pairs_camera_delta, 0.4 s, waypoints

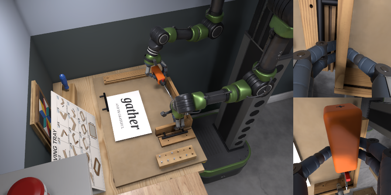R 63 -124 1346, 29 65 70, 90 -44 4, 35, tips 0 -23 142, 12 29 147, -12 29 147. L 150 135 1232, 5 70 71, -28 -67 68, 9, tips 0 13 144, 12 -13 146, -12 -13 146. Base. Camera 1951, -3 -64 -77

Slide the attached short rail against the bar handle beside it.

R: position x=+0 y=-1 z=-1 grip=-15 thumb thumb_x=+0 thumb_y=+33 thumb_z=-17 index index_x=+0 index_y=-33 index_z=-13 middle middle_x=+0 middle_y=-31 middle_z=-11 | L: position x=+2 y=+3 z=-3 rotation rx=+0.1 ry=+0.1 rz=+0.1 grip=-9 thumb thumb_x=+0 thumb_y=-33 thumb_z=-21 index index_x=+0 index_y=+29 index_z=-15 middle middle_x=+0 middle_y=+28 middle_z=-15 | base forward=+0 left=+0 turn_left=+0.0
